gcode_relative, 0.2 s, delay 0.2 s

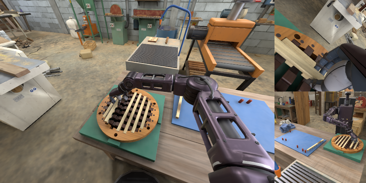R 493 128 90, -2 1 -100, 28 96 0, 12, tips 13 27 105, 20 51 105, 5 52 105, -8 36 47, -18 35 43. Base. Camera 133 0 536, 71 1 -70, 2 -100 0

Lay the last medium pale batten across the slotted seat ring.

G91 G1 X0.5 Y-0.1 Z-1.3 A0.0 B0.0 C0.0 S0.0
